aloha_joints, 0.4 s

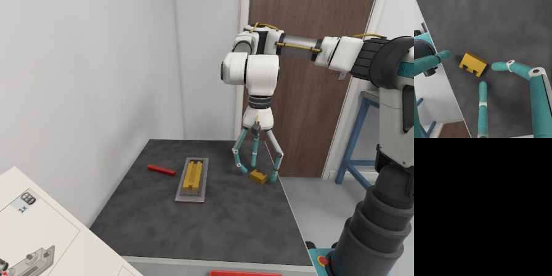R joints 106 35 -104 113 -84 80 -58, 428 -51 30, 0 0 -100, 69 -72 0, 66, tips 0 -69 199, 21 13 199, -21 12 199. Torso joints 288. Base. Camera 565 473 408, 1 -89 -46, -100 0 -2
[1.858, 0.609, -1.815, 1.971, -1.472, 1.391, -1.004, 0.38, 0.000, -0.069, 0.199, 0.021, 0.013, 0.199, -0.021, 0.012, 0.199, 0.288, 0.000, 0.000, 0.000]

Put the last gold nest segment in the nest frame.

[1.840, 0.608, -1.824, 1.969, -1.493, 1.378, -1.003, 0.38, 0.000, -0.069, 0.199, 0.022, 0.013, 0.200, -0.021, 0.012, 0.199, 0.288, 0.000, 0.000, 0.000]
